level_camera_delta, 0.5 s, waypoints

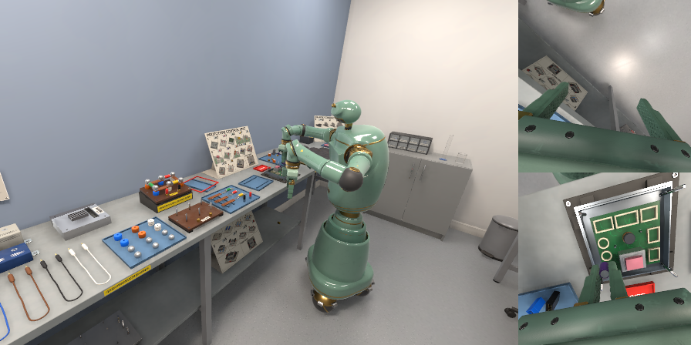R 211 535 1614, -1 100 1, -61 0 -79, 14. L 181 504 1066, -1 100 0, -7 0 -100, 110. Base. Camera 627, 2 37 93, 100 -7 0

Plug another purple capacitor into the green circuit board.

R498524497499500500486 L500500501 B500500500
